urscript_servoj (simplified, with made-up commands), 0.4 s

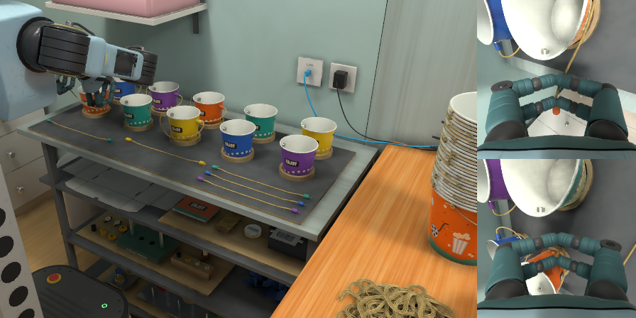R joints 66 0 -91 88 -144 91 84, 466 83 92, 50 -6 -86, -86 -11 -50, 0, tips 19 -4 110, 19 7 111, -19 7 110, -19 -7 110. L joints 87 73 -113 126 -139 56 -106, 473 282 96, 52 2 -85, -85 -5 -52, 0, tips 19 4 110, 19 -7 111, -19 -7 110, -19 7 110. Torso joints 647. Base. Camera -575 -1047 707, 75 44 -50, 51 -86 1
right: servoj([1.1520, 0.0017, -1.5881, 1.5390, -2.5206, 1.5933, 1.4577])
right: rq_move(255)
right: set_thumb([0.019, -0.004, 0.110])
right: set_index([0.019, 0.007, 0.111])
right: set_middle([-0.019, 0.007, 0.110])
right: set_ring([-0.019, -0.007, 0.110])
left: servoj([1.5148, 1.2813, -1.9723, 2.1905, -2.4290, 0.9790, -1.8533])
left: rq_move(255)
left: set_thumb([0.019, 0.004, 0.110])
left: set_index([0.019, -0.007, 0.111])
left: set_middle([-0.019, -0.007, 0.110])
left: set_ring([-0.019, 0.007, 0.110])
set_torso([0.647])
set_base([0.000, 0.000, 0.0000])

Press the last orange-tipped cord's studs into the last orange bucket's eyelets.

right: servoj([1.1407, -0.0520, -1.5886, 1.3465, -2.5585, 1.4904, 1.4562])
right: set_thumb([0.019, 0.002, 0.107])
right: set_index([0.019, -0.001, 0.106])
right: set_middle([-0.019, 0.002, 0.106])
right: set_ring([-0.019, -0.001, 0.106])
left: servoj([1.5174, 1.1552, -2.0000, 2.0616, -2.4677, 0.9311, -1.7918])
left: set_thumb([0.019, 0.000, 0.107])
left: set_index([0.019, 0.000, 0.106])
left: set_middle([-0.019, -0.002, 0.107])
left: set_ring([-0.019, 0.002, 0.107])
set_base([0.000, 0.000, -0.0001])
